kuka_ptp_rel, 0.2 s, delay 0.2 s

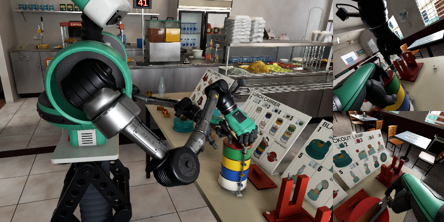R joints 40 12 -45 101 -1 -111 112, 517 -59 240, 33 27 -90, 43 -90 -12, 0, tips 0 38 122, 17 58 126, 7 45 63, -10 41 57, -22 42 51. L joints 21 42 -46 116 29 -29 27, 454 10 195, 30 -45 -84, -72 47 -51, 29, tips 15 -16 125, 15 -77 125, 6 -43 74, -10 -41 66, -22 -39 59. Torso joints 410. Base. Camera 85 -799 646, 17 92 -35, 98 -17 2

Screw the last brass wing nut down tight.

R: PTP_REL {A1 0.74, A2 4.37, A3 0.11, A4 2.20, A5 6.49, A6 6.41, A7 -12.00}
R: GRIP(5.0)
R: SET_thumb({thumb_x 2.2, thumb_y -5.9, thumb_z 1.2})
R: SET_index({index_x -1.1, index_y 5.2, index_z 0.8})
R: SET_middle({middle_x 0.0, middle_y -0.4, middle_z 6.7})
R: SET_ring({ring_x 0.0, ring_y 0.1, ring_z 1.9})
R: SET_little({little_x 0.0, little_y -0.6, little_z 2.0})
L: PTP_REL {A1 0.11, A2 0.08, A3 -0.03, A4 -0.09, A5 0.21, A6 0.09, A7 -0.06}
L: GRIP(25.2)
